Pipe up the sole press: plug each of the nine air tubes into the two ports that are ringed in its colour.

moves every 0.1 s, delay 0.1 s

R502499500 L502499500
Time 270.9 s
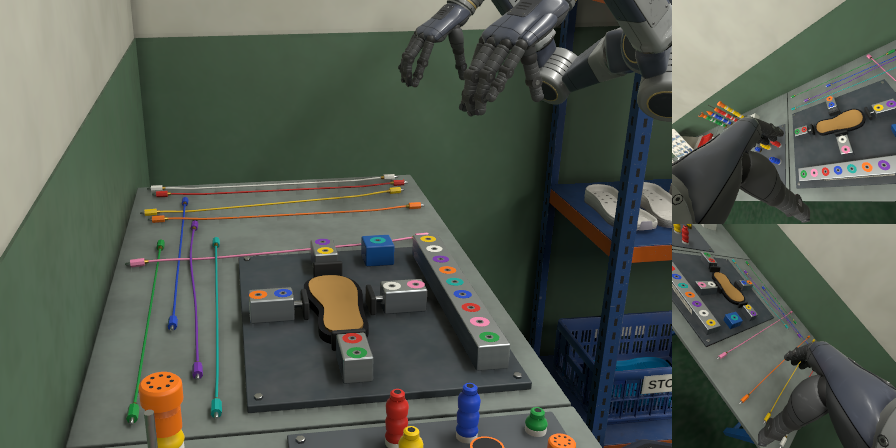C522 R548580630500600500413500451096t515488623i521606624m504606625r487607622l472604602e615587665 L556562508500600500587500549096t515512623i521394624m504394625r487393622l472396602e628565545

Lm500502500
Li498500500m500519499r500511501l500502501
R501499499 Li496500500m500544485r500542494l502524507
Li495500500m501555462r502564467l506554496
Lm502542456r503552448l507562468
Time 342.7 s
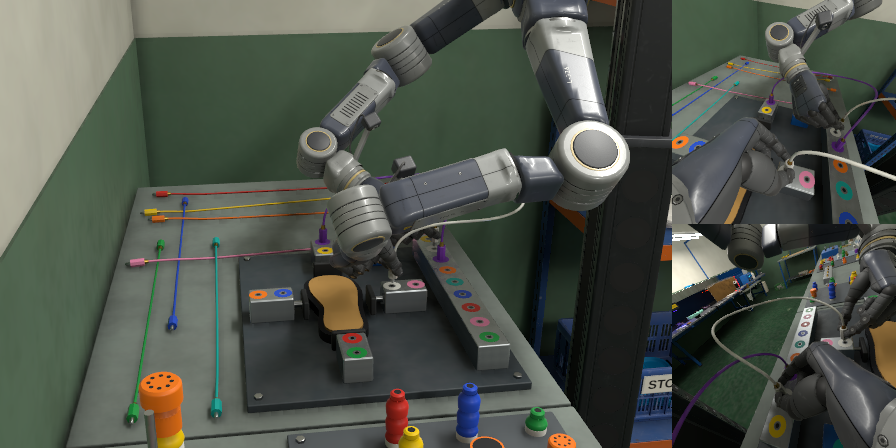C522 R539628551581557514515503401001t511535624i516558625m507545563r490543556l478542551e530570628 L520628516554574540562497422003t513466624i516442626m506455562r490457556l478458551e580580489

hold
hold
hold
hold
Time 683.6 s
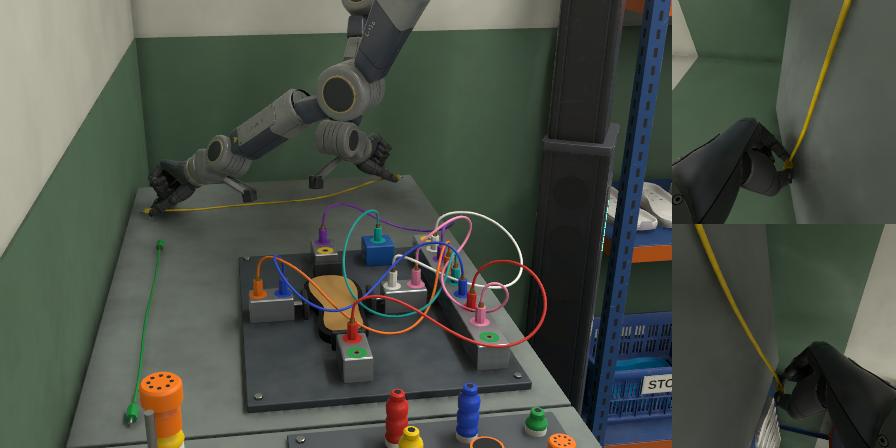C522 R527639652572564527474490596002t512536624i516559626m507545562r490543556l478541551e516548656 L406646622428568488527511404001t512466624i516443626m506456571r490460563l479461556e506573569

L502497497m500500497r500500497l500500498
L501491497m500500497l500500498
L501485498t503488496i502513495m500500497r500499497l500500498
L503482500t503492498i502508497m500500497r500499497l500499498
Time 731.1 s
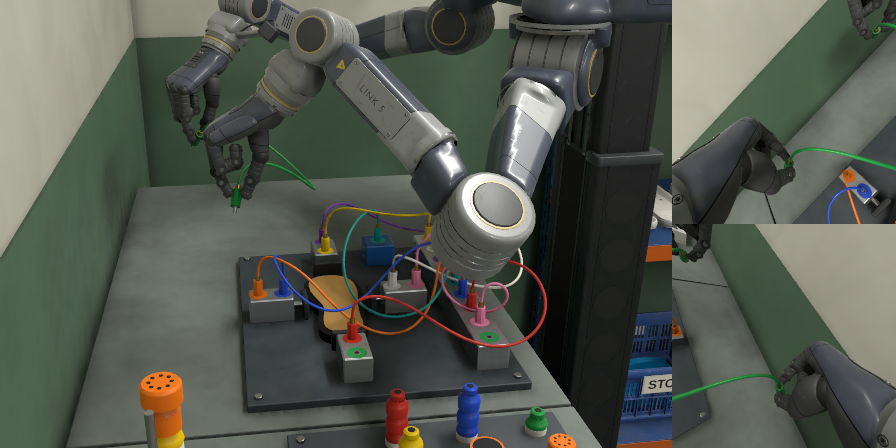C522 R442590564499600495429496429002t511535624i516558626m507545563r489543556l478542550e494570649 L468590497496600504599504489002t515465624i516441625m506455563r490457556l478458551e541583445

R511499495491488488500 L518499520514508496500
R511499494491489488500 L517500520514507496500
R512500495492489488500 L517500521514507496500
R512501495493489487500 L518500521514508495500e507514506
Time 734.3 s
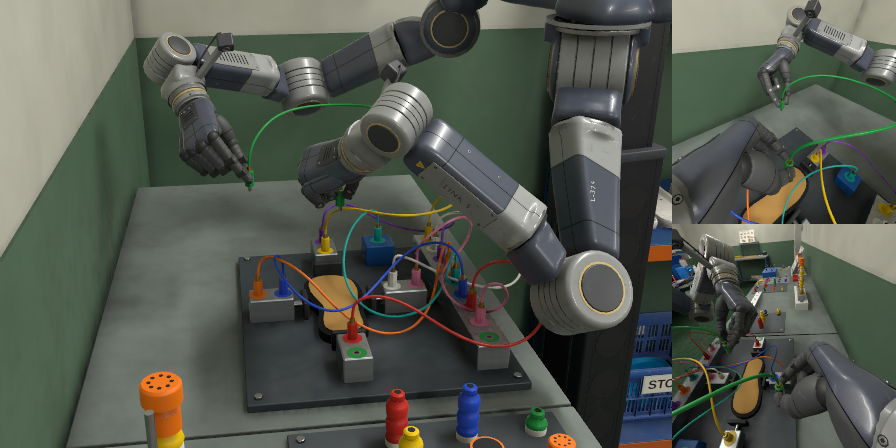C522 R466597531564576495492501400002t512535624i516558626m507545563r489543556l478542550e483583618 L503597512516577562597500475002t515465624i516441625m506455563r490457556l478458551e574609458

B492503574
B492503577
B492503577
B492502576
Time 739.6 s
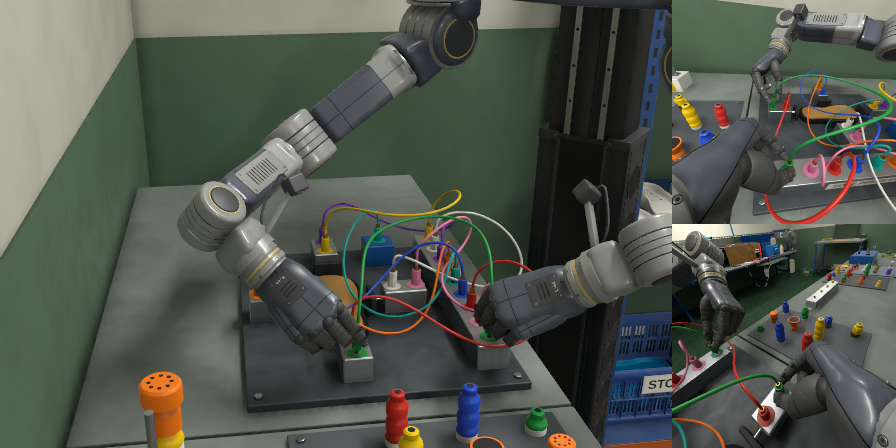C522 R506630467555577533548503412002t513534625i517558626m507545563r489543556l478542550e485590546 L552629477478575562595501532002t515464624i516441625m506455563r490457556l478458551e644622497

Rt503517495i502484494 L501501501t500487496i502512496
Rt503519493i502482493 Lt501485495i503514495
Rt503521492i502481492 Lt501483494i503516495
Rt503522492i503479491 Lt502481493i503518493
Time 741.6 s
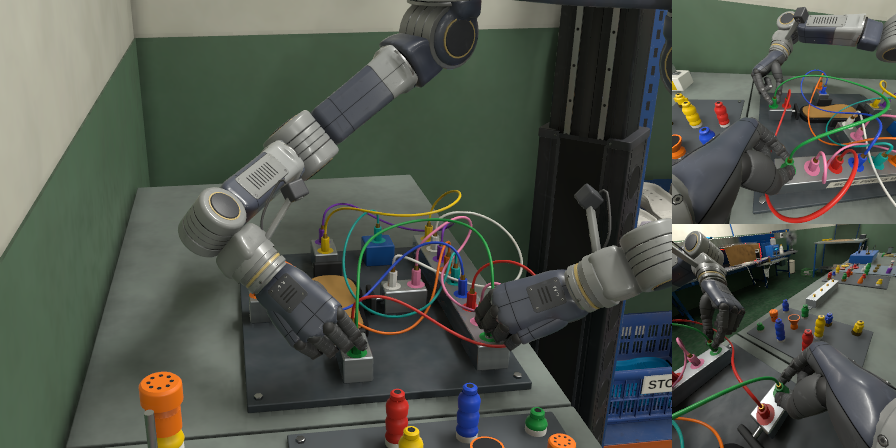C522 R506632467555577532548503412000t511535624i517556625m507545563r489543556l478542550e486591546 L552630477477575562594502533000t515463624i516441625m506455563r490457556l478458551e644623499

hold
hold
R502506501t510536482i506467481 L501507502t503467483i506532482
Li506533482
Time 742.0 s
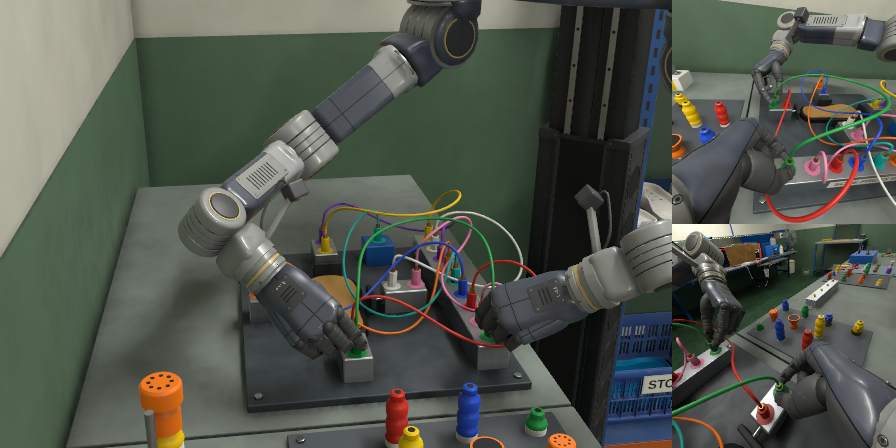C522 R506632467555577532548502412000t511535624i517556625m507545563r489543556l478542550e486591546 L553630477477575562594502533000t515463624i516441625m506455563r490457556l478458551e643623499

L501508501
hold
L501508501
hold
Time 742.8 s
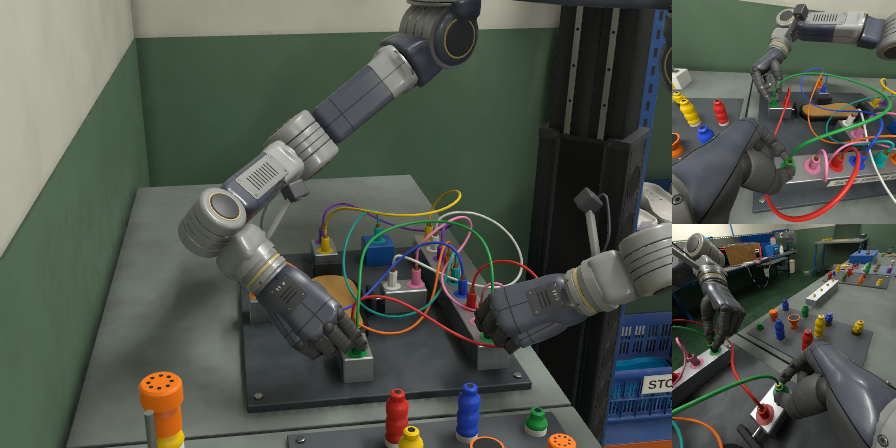C522 R506632467555577532548503412000t512535624i517556625m507545563r489543556l478542550e486591546 L552631477478575562595502532000t515463623i517441625m506455563r490457556l478458551e643623499

R502502501t503510497i501491497 L500501501500500500500t501491497i501509497
R502500501t500499500i500501500 L500500501t500501500i500499500
R500498500t500498500i500502500 L501498500t500502500i500498500
R493490497t500497500i500503500 L503489493t500503500i500497500
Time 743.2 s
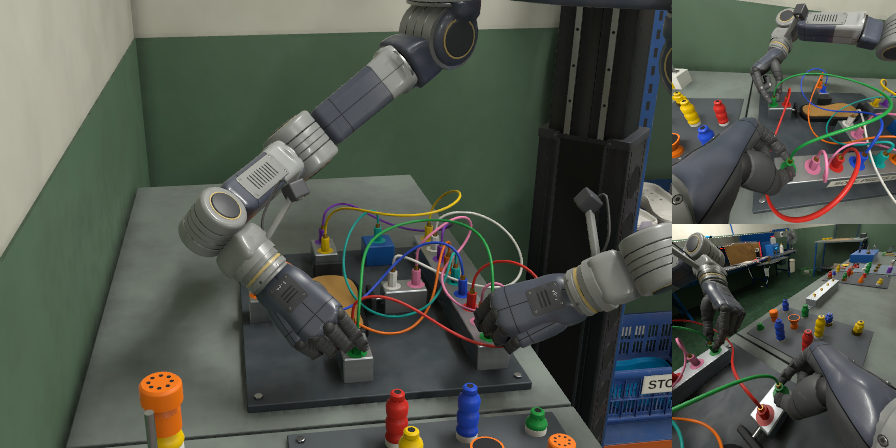C522 R506631467555577533548503412003t511533624i517558626m507545563r489543556l478542550e486591546 L552631477478575562595502532003t515465624i517440625m506455563r490457556l478458551e643623499

R486479493t501497500i500503500 L506479485t500503500i500496500
R487468493t502495500i499506500m500498503r500498504l501498503e493477489 L506469486t500506500i499496500m500502504r500502503l501502502
R493461496m500498505r500499504l501497504 L504462491i499498500m500501504r500503504l500501503
R496456500t502498500m499499509r501498507l500498504 L502457497i499499500m500501508r500501505l501502505e505482465
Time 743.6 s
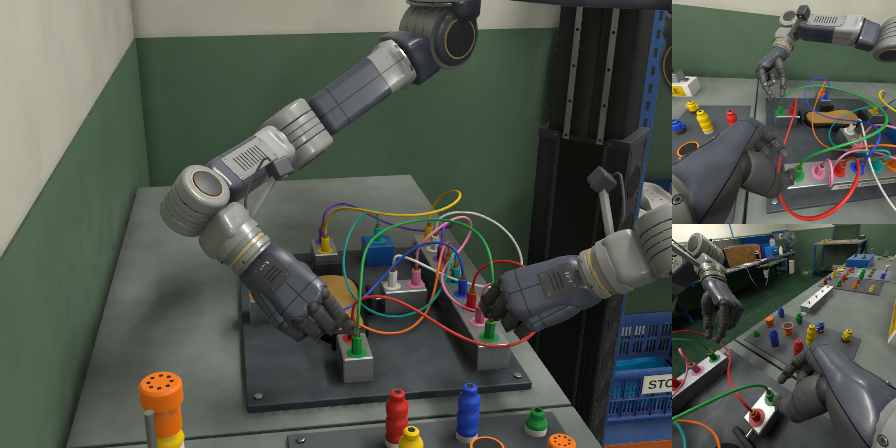C522 R502621464555577533548503412009t513529624i516563626m507544565r490542558l478541552e484585542 L554621471478575562595501532009t515469624i516435625m506456565r490458558l479459552e646619490

R499454501i499501500 L501455500r500501503l500501503
R501453501r500500504l500501504 L501454501l501502503
R501453501m500500502r500500502 L500453501m500500502r500500502l500501503
R501453501m500500502r500500502e494476495 L500453501m500500502r500500502
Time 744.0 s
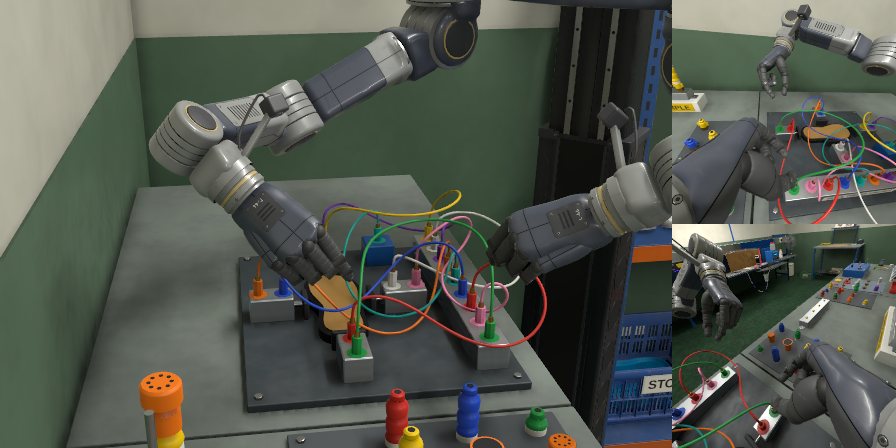C522 R501601464555577533548503412011t514528624i515565626m506543572r490541564l478540556e481577542 L555601471478575562595501532011t515471624i516435625m506456571r490460562l479461556e647611476

R501453501r500500502 L501454501m500500502r500500502
R500452502r500500502l501499501 L501454501m500500502r500500502l500500502e495470469
R501455502 L500456501m500500502r500500502e494469472
R501473501 L500473502r500500502
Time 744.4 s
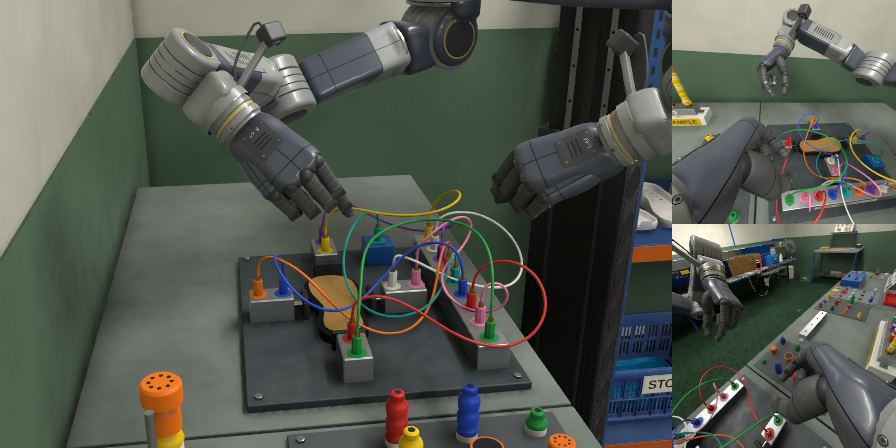C522 R501580464555577533548503412011t514528624i515565626m506543574r490541566l478540559e478567540 L555580471478575562595501532011t515471624i516435625m506457573r490460564l478461559e645599462

R501491501l500499501 L501491501
hold
hold
hold
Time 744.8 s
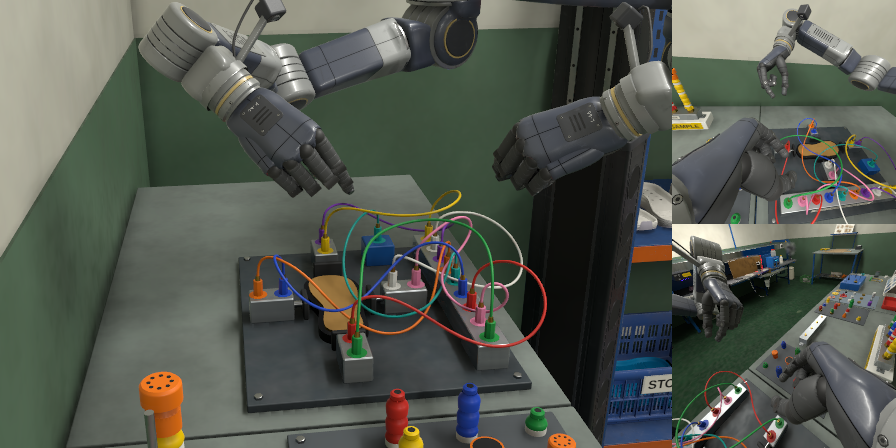C522 R501576464555577533548503412011t514528624i515565626m506543574r490540566l478539560e478563539 L555576471478575562595501532011t515471624i516435625m506457574r490460566l478461560e644594457

hold
L500500502
R501501502
hold
hold
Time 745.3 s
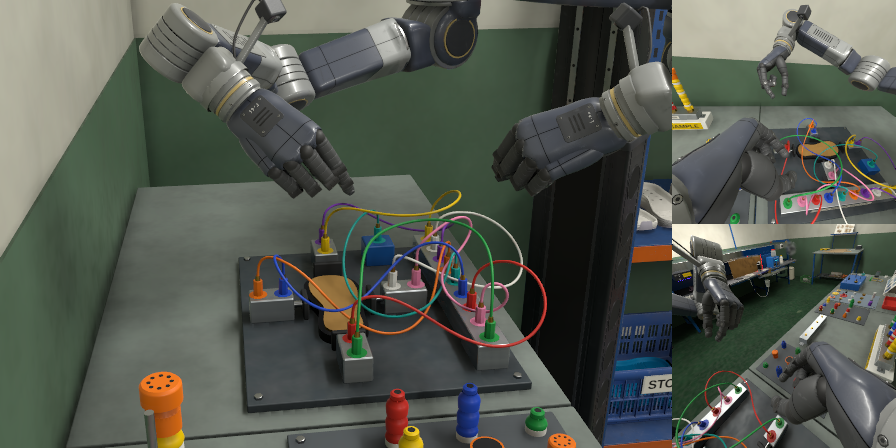C522 R501576464555577533548503412011t514528624i515565626m506543574r490540566l478539560e478563539 L555576471478575562595502532011t515471624i516435625m506457574r490460566l478461560e644595458

hold
hold
hold
hold
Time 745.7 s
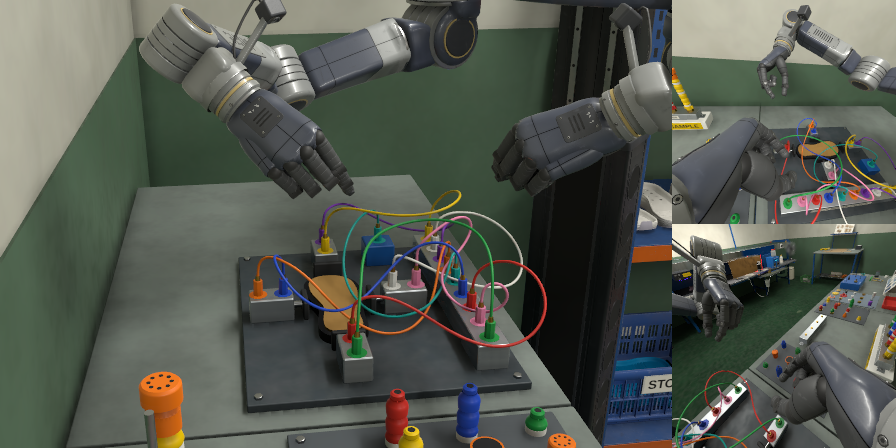C522 R501576464555577533548503412011t514528624i515565626m506543574r490540566l478539560e478564539 L554576471478575562595502532011t515471624i516435625m506457574r490460566l478461560e644595458

hold
hold
hold
hold
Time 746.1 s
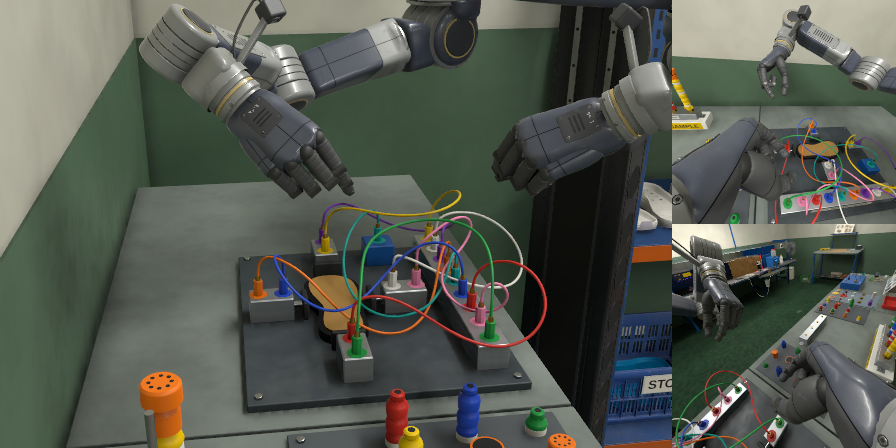C522 R501576464555577533548503412011t514528624i515565626m506543574r490540566l478539560e478564539 L554576471478575562595502532011t515471624i516435625m506457574r490460566l478461560e644595458

done
